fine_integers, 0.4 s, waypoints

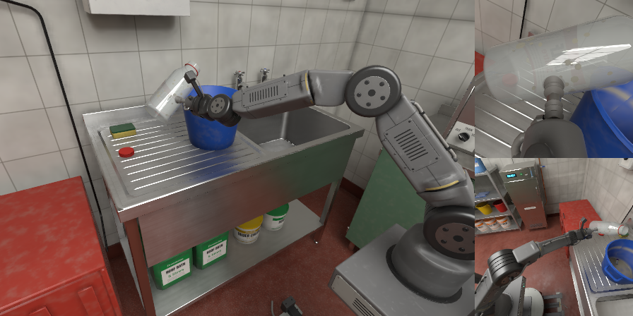R 750 332 251, 95 30 -11, 31 -78 54, 0. Base. Camera 11 622 534, 69 -50 -53, -55 -83 6
75042,33178,25085,20023,9461,19658,0,0,0,0

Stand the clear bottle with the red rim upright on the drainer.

73993,37947,20884,15786,12454,17744,0,-9,0,0
